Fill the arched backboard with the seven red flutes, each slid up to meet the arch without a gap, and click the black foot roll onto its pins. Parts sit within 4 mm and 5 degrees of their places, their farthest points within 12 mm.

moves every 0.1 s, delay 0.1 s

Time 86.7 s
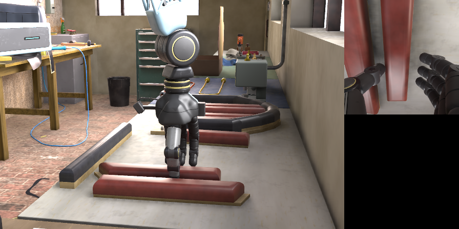C513 R507589506501600503518497598069t500453676i530545678m500545678r470545678e462413492

R499508496
R499511498
R500511500
R500508500
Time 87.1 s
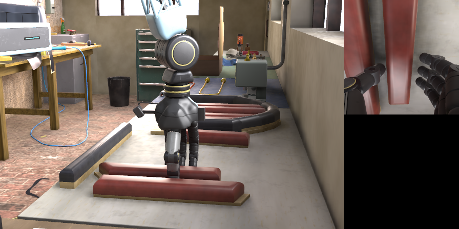C513 R506592505501600503518497598069t500453676i530545678m500545678r470545678e463415491

hold
hold
hold
Rt500504500i500497501m500497501r500496500
Rt500507500i500493501m500493501r500493500
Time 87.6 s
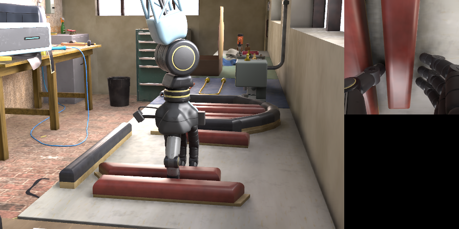C513 R507594505501600503518497598069t500453676i530545678m500545678r470545678e464417492

Rt500510500i500490500m500490500r500490500
Rt500512500i500489500m500489500r500489500
Rt500501500i500499500m500499500r500499500
Rt500511497i500496499m500496499r500494498
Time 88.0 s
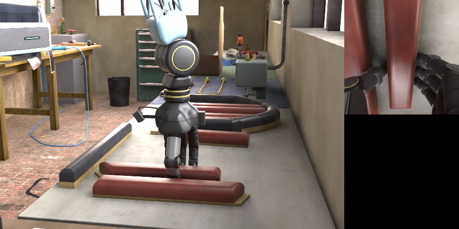C513 R507594505501600503518497598053t500460676i530536678m500537678r470537679e464417492

Rt500523493i500491497m500490497r500489497
Rt500531489i500485496m500485496r500483496
R500494500m500485496r500484496
R500484500t500529490i500482496m500482496r500480495
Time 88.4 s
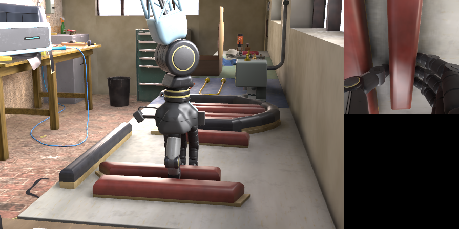C513 R507594505501600503518497598045t500466675i530534677m500534678r470535678e464417492

R500472501i500482496m500482496r500480495
R499461502t500526491m500482496
R499459513500496500500m500484496
R499464528500491501500
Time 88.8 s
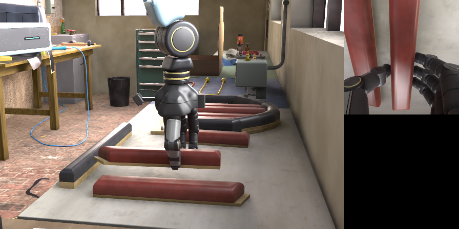C513 R506581506501600503518497598039t500468674i530530677m500531677r470532677e458409491

R500473542500486501500
R501482548500482501500
R500488548501480500500
R500493546501480500500
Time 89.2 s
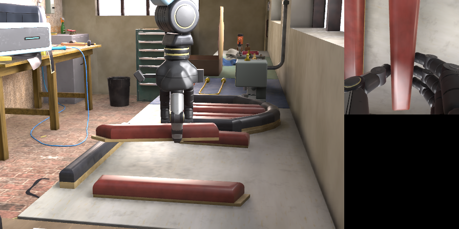C513 R506571523500600503496497600039t500468674i530530677m500531677r470532677e454401498

R500496544501480501500
R500497543500480501500e509502520
R500498543500480500500e509502521
R499498543500480500500e509503519
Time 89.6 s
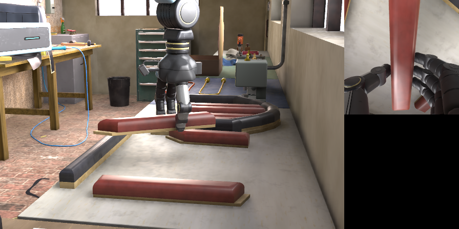C513 R507569541499600503468497595039t500468674i530530677m500531677r470532677e457401505

R499499542501480501500
R500500541501481501500
R500500541500481500500
R500500542500480500500
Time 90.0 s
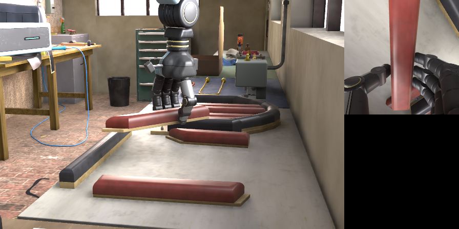C513 R506569558497600503443496582039t500468674i530530677m500531677r470532677e461403511

R499500542500480500500
R500500540500480500500
R500499541500480500500
R499500542501480500500
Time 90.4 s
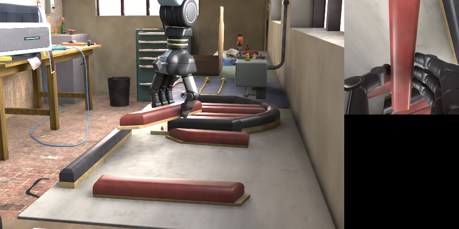C513 R506569575497600501422497563039t500468674i530530677m500531677r470532677e466406519

R499500541501481500500
R500499541500481500500
R499500541500480500500
R500500542500480500500
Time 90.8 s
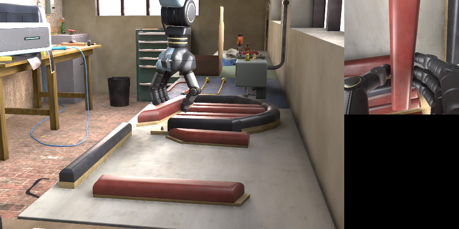C513 R506569592496600501408496538039t500468674i530530677m500531677r470532677e470411526

R500500540500480500500
R499499541500480500500
R499500541500480500500
R499500541500480500500
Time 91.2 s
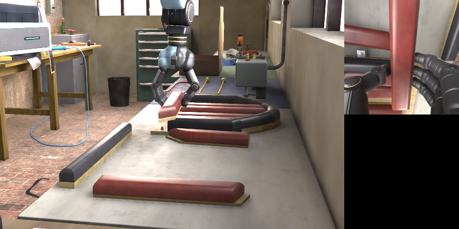C513 R506569609496600499401496510039t500468674i530530677m500531677r470532677e475417534

R499500541500481500500
R499499541500481500500
R499499541500480499500
R499499541500480499500
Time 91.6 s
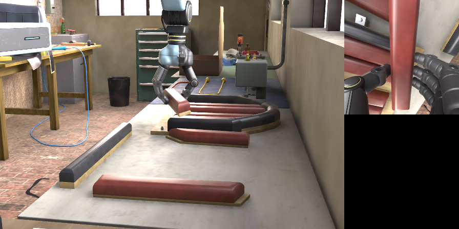C513 R506569626496600498402495482039t500468674i530530677m500531677r470532677e478424543

R499500541500480500500
R499500541500481500500
R499500541500481500500
R499499541500480499500
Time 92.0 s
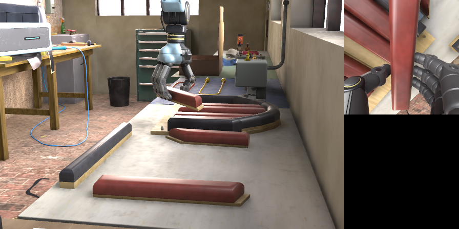C513 R505569643496600496410495456039t500468674i530530677m500531677r470532677e481431554

R499500541500480499500
R499500541500480499500
R499501541500480500500
R499500542500480500500
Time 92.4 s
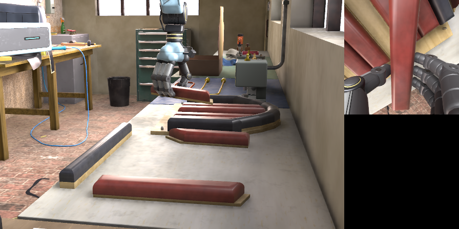C513 R505569660498600495427495432039t500468674i530530677m500531677r470532677e482439566

R499502542500481500500
R499502544501481499500
R499503545501480499500
R499504545500480499500
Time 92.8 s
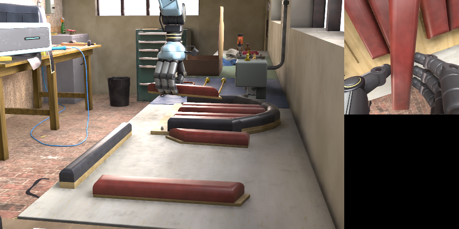C513 R505570678499600495449495414039t500468674i530530677m500531677r470532677e481448579

R499506546500481499500
R499508548500482499500
R498509542500484499500
R498508532501488499500
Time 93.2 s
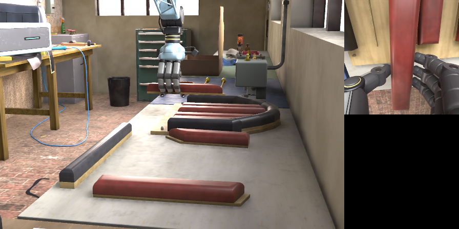C513 R504573696500600494474494404039t500468674i530530677m500531677r470532677e477459595

R500505519501493499500
hold
R500500501
Rt500525492
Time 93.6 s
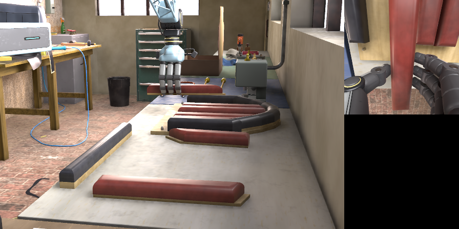C513 R504575703501600494482494402039t500468674i530530677m500531677r470532677e473465603

hold
R500503500501501501500
R500510500501502503500
R501518499501503503500
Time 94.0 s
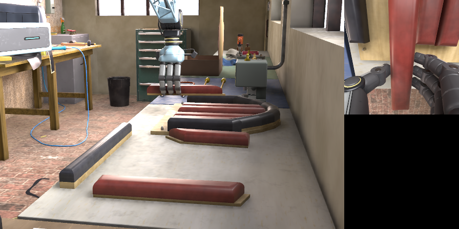C513 R504576703500600495481495402039t500468675i530530677m500530677r470531677e473466603

R501523500
R500524500t500525492i500487496m500486496r500485496e498513506
R499523500
R500519500
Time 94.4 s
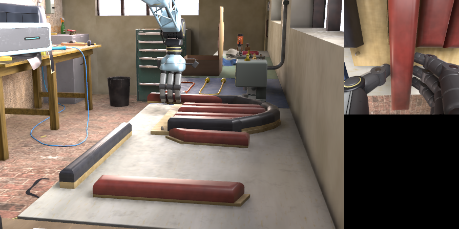C513 R505586704498600495479495402039t500467675i530530677m500530677r470531677e473472604

R500515499
R500508499
R500503500
hold
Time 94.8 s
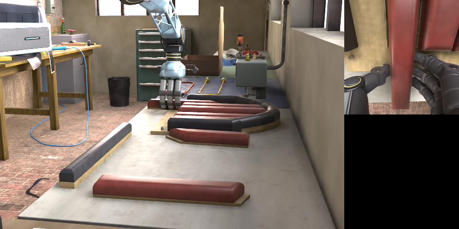C513 R504591703498600496479495402040t500467675i530530677m500530677r470531677e473476605

hold
R500500499t500518495i500491498m500490497r500489497
Rt500506498i500497499m500496499r500496499
R500499500t500499500i500501500m500501500r500501500
R500499500
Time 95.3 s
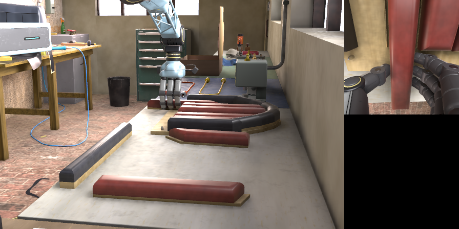C513 R504591703498600496479495402041t500467675i530530677m500531677r470532678e473476605

R500498500
R500497499t500501500i500501500m500501500r500501500
R498493500499499496500t500499500i500502500m500502500r500502500
R494487501498498490500t500495500i500508500m500507500r500506500
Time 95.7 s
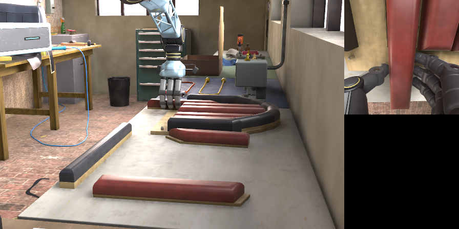C513 R505590703498600496479495402046t500463675i530532677m500533678r470534678e473475605

R486481504498496485500t500490500i500512500m500511500r500511500
R479479506499495482500t500488500i500511500m500511500r500510500
R471481509500493481500t500493500i500506500m500506500r500506500
R465485511500491481500t500497500r500501500
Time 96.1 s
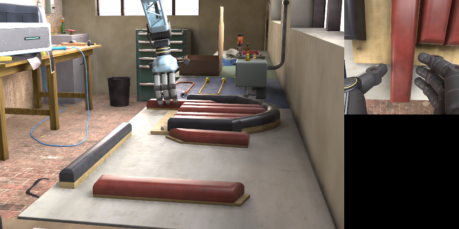C513 R500584705517598494483497401064t500455676i530543678m500543678r470543678e470462608

R461489512500490482500
R461491513501489482500
R465493513501489482500
R470495514501489482500
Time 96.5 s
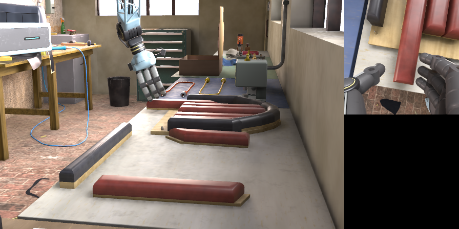C513 R486579710542591499497501400069t500453676i530545678m500545678r470545678e459448617

R477498514501490483500
R483500514501490483500
R487501513502490483500
R489502512502490483500
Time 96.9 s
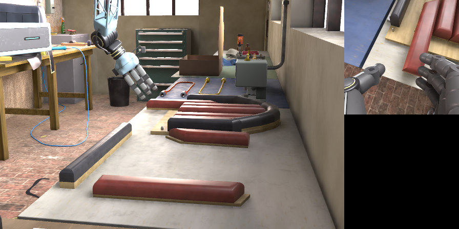C513 R477577716563577509512501401069t500453676i530545678m500545678r470545678e447444627

R496505508502492486500
R506507504501494490500
R518507499501497494500
R527506495
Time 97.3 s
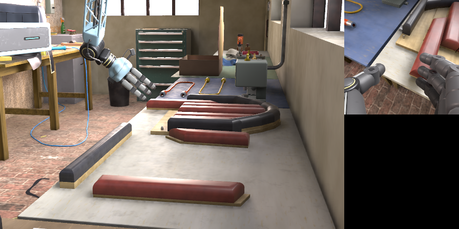C513 R475579720575564519524500403069t500453676i530545678m500545678r470545678e440446634

R534503493
R538502492500499499500
R538501492
R538502493
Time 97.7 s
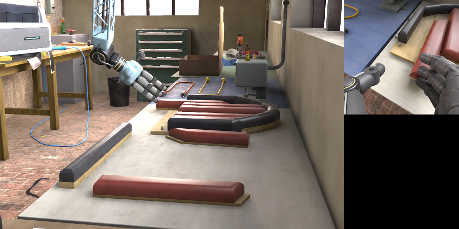C513 R488581718576561520525500403069t500453676i530545678m500545678r470544678e445448631

R539501493
R538502492
R533500493e509501492
R526500494
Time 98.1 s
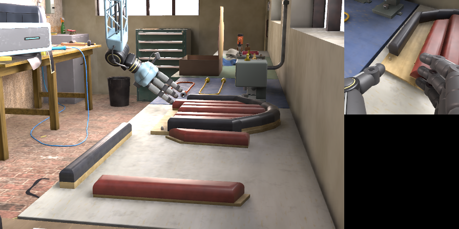C513 R504581715577561520526499403069t500453676i530545678m500545678r470544678e451450627

R519499497
R513500497
R506500499
R501499500
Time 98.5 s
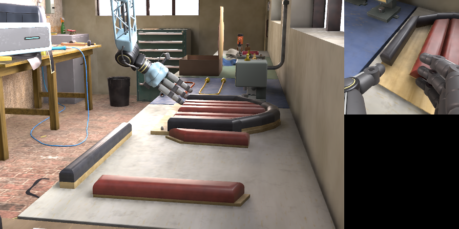C513 R513582714577561520526500403069t500453676i530545678m500545678r470544678e453451625

R499499500r500502500
Rr500502500
R498499500r500502500
R499499500
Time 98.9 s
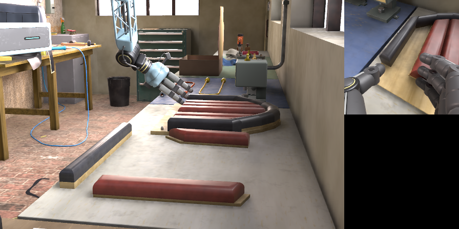C513 R513581714577561520526500403069t500453676i530545678m500545678r470544677e453451625

Rr500500501
hold
R499498499
R493489499500502500500
R489479498500504500500
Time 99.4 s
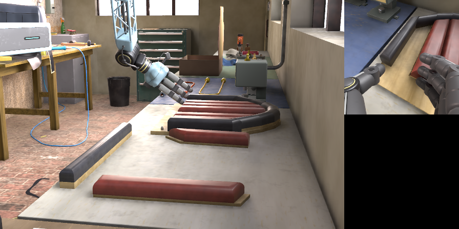C513 R513581714577561520526500403069t500453676i530545678m500545678r470545678e453450625

R491474492500509500500
R499476485500514500500
R505482480500518500500
R507488478500519500500
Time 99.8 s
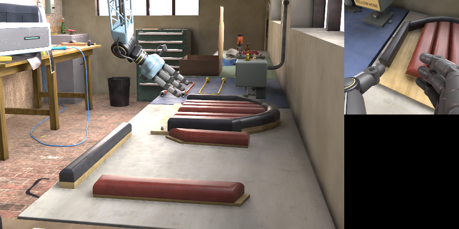C513 R510572710578561512515500401069t500453676i530545678m500545678r470545678e451444624

R508492477500520500500
R509495476499521500500
R509497477499522500500
R508498477500521500500
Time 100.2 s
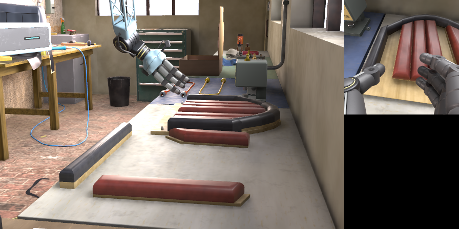C513 R513568700578561490487500401069t500453676i530545678m500545678r470545678e451445624

R508498477500521500500
R509498475500521500500
R509500476499521500500
R509501476499521500500
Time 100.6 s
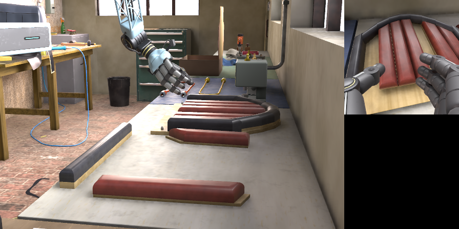C513 R516568690572562468459500409069t500453676i530545678m500545678r470545678e452450625

R509500476500520500500
R510500476500520500500
R510499476501521500500
R509501476501521501500
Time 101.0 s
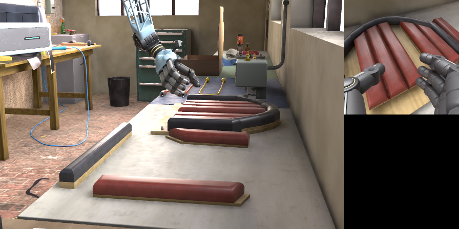C513 R520568680559562449435500424069t500453676i530545678m500545678r470545678e455457625

R510500476501520501500
R510500475502520502500
R510500475502520502500
R510501475503520502500
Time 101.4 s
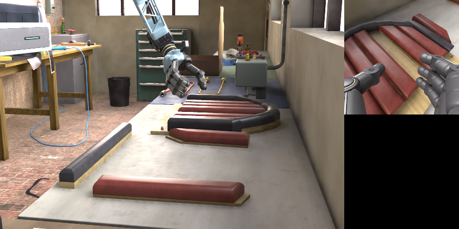C513 R523568670541564435416500446069t500453676i530545678m500545678r470545678e459464622

R509502476503520502500
R510500475504520501500
R509501475505520501500
R510500475505520501500
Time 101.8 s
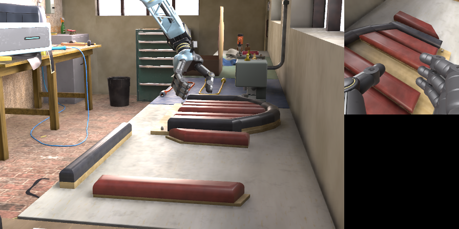C513 R527569660520568430404500472069t500453676i530545678m500545678r470545678e464470617

R510500475506519501500
R509501476506519501500
R509501475507519501500
R509502475507519500500
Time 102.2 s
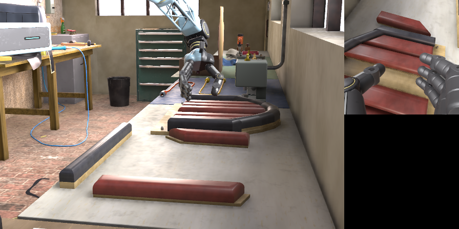C513 R530569650500574433400500500069t500453676i530545678m500545678r470545678e470471609

R510501475508519499500
R509501475508519499500
R508501475508519499500
R508501475507519498500
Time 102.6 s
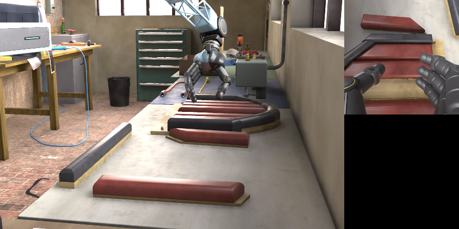C513 R534570640484581443404499526069t500453676i530545678m500545678r470545678e478470596

R508501475507519497500
R508501475507519497500e512484463
R508501474507519497500
R508500474507519496500
